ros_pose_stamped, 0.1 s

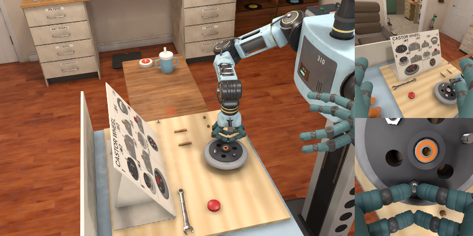R 371 -55 56, -1 0 -100, 97 -26 -1, 3, tips 19 -9 108, 19 10 108, -19 6 108, -19 -6 108. L 334 346 445, 78 -56 -28, -55 -83 11, 112, tips 19 66 131, 19 -66 131, -19 -66 131, -19 66 131. Base. Camera 721 883 942, -14 -78 -62, -98 21 -4
right_pose: {position: {x: 0.3710, y: -0.0551, z: 0.0556}, orientation: {x: -0.794, y: -0.608, z: 0.002, w: 0.003}}
right_gripper: {position: 0.0034}
right_thumb: {thumb_x: 0.0186, thumb_y: -0.0094, thumb_z: 0.1081}
right_index: {index_x: 0.0186, index_y: 0.0102, index_z: 0.1080}
right_middle: {middle_x: -0.0186, middle_y: 0.0063, middle_z: 0.1083}
right_ring: {ring_x: -0.0186, ring_y: -0.0064, ring_z: 0.1080}
left_pose: {position: {x: 0.3338, y: 0.3458, z: 0.4451}, orientation: {x: 0.773, y: -0.199, z: 0.562, w: 0.215}}
left_gripper: {position: 0.1117}
left_thumb: {thumb_x: 0.0186, thumb_y: 0.0661, thumb_z: 0.1310}
left_index: {index_x: 0.0186, index_y: -0.0661, index_z: 0.1310}
left_middle: {middle_x: -0.0186, middle_y: -0.0661, middle_z: 0.1310}
left_ring: {ring_x: -0.0186, ring_y: 0.0662, ring_z: 0.1310}
base: {forward: 0.0000, left: 0.0000, turn_left: 0.000}

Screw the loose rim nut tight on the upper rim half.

right_pose: {position: {x: 0.3655, y: -0.0527, z: 0.0552}, orientation: {x: -0.880, y: -0.474, z: 0.003, w: 0.003}}
right_gripper: {position: 0.0000}
right_thumb: {thumb_x: 0.0186, thumb_y: -0.0073, thumb_z: 0.1069}
right_index: {index_x: 0.0186, index_y: 0.0057, index_z: 0.1060}
right_middle: {middle_x: -0.0186, middle_y: 0.0033, middle_z: 0.1056}
right_ring: {ring_x: -0.0186, ring_y: -0.0044, ring_z: 0.1060}
left_pose: {position: {x: 0.3339, y: 0.3459, z: 0.4451}, orientation: {x: 0.773, y: -0.199, z: 0.563, w: 0.214}}
base: {forward: -0.0001, left: 0.0001, turn_left: 0.000}
